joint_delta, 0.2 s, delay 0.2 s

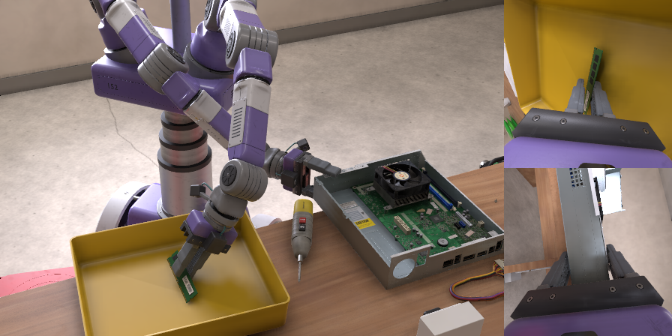R joints -44 116 31 52 -41 -45 69, 262 529 31, 21 98 0, 0 0 100, 67. L joints 28 65 0 53 23 46 -1, 639 338 28, 40 -41 -82, -57 58 -58, 17. Torso joints 179. Camera 1532 856 990, -76 -31 -57, -38 92 0

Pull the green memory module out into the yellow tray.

R500501500499499501501490 L510488504519501496488500
